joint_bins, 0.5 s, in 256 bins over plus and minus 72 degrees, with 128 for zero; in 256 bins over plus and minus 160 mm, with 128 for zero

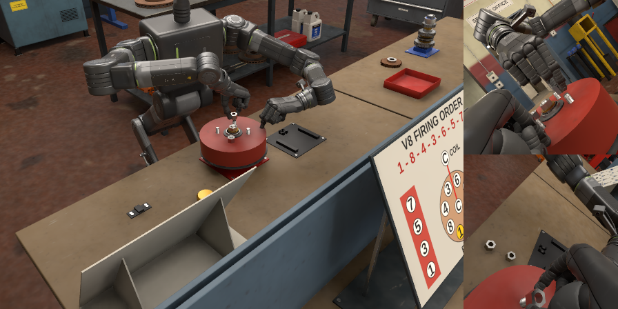R joints 111 37 -95 99 124 -62 -39, 447 -46 971, 0 0 -100, -10 100 0, 8, tips 16 30 124, 16 61 126, 7 45 63, -10 43 56, -22 42 51. L joints 79 29 -66 68 140 -74 -78, 522 21 938, -15 -57 -80, 22 77 -59, 0, tips 21 -44 81, 17 -48 125, 6 -44 74, -10 -40 66, -22 -39 60. Torso joints 214. Base. Camera 1424 -686 1639, -69 44 -58, 55 83 -3

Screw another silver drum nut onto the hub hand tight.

128 128 128 128 128 128 128 0 128 128 128 128 128 128 128 128 128 128 128 128 128 128 128 126 134 129 139 126 138 133 0 128 128 128 128 128 128 128 128 128 128 128 128 128 128 128 128 128 128 128
